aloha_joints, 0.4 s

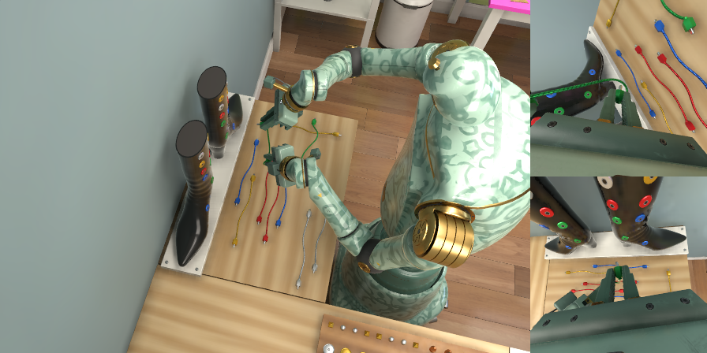R joints 60 23 -51 117 82 -131 100, 516 -86 251, 55 10 -83, 18 -98 0, 14. L joints 19 -7 -29 110 36 -93 -88, 491 -34 141, 56 -47 -68, -31 64 -70, 12. Torso joints 341. Base. Camera 348 730 1459, 9 -47 -88, -97 -22 2
[0.337, -0.118, -0.508, 1.922, 0.621, -1.622, -1.528, 0.11, 1.049, 0.396, -0.889, 2.039, 1.433, -2.290, 1.739, 0.13, 0.341, 0.000, 0.000, 0.000]

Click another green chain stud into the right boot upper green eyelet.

[0.449, -0.171, -0.355, 1.880, 0.812, -1.898, -0.761, 0.00, 0.971, 0.395, -0.891, 1.933, 1.231, -2.152, 1.661, 0.00, 0.341, 0.000, 0.000, 0.000]
